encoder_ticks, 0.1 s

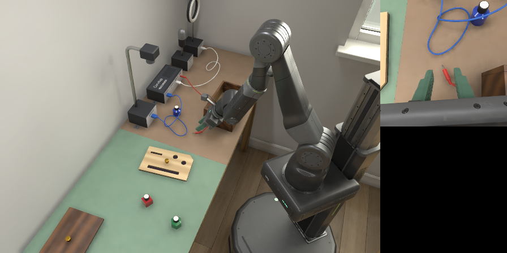R joints 52 40 118 -26 -14 -163, 328 -396 66, 43 -37 -82, -66 -75 0, 34. Torso joints 450. Base. Camera 756 493 1133, -26 -62 -74, -92 39 0
2636,2503,3394,1752,1887,188,34,450,0,0,2048

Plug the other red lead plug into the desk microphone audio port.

2636,2540,3383,1775,1862,157,34,450,0,0,2048
